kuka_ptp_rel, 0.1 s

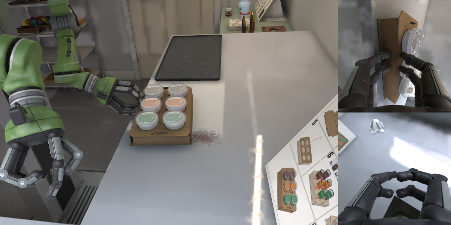R joints 36 -31 50 94 138 85 -92, 410 -529 181, 35 -61 -71, -87 -50 0, 0, tips 0 0 147, 18 11 108, -18 11 108, -18 -11 108. L joints -66 -20 20 84 96 83 62, 410 -35 40, 86 8 -51, 50 5 86, 21, tips 18 19 147, 18 -18 147, -18 -18 146, -18 18 147. Torso joints 826. Base. Camera 702 -804 545, -19 80 -56, 98 17 -9

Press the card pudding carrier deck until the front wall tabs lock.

L: PTP_REL {A1 0.22, A2 0.26, A3 -0.04, A4 -0.22, A5 0.11, A6 -0.24, A7 -0.04}
L: GRIP(20.8)
